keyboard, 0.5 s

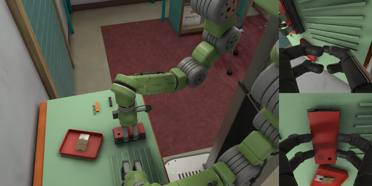R -57 793 530, -1 100 0, 21 0 -98, 43, tips 19 -31 131, 18 28 130, -18 28 130, -18 -30 130. L -53 753 318, -30 77 57, -2 59 -81, 0, tips 0 0 147, 18 -11 108, -18 -11 109, -18 11 109. Base. Camera 1664, -1 73 68, 100 2 0

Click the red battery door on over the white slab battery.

R> f4 w1 x15
